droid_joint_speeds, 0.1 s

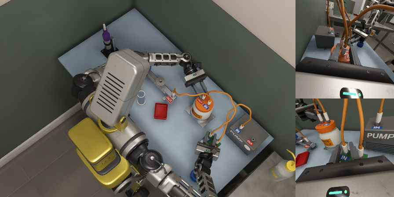R joints 78 85 -129 120 -86 -32 -28, 416 -272 889, 84 48 -24, 49 -87 0, 28. L joints 68 8 -77 44 -29 69 -96, 513 -106 961, -26 -95 -17, -96 27 0, 28. Torso joints 406. Base. Camera -136 -416 2343, 28 31 -91, 75 -66 0

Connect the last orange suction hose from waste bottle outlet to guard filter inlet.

[-0.06, 0.38, -0.03, 0.16, -0.47, 0.04, 0.24, 0.74, 0.06, 0.18, 0.04, 0.05, 0.01, 0.14, 0.03, 0.74, -0.001, 0.000, 0.000, 0.00]
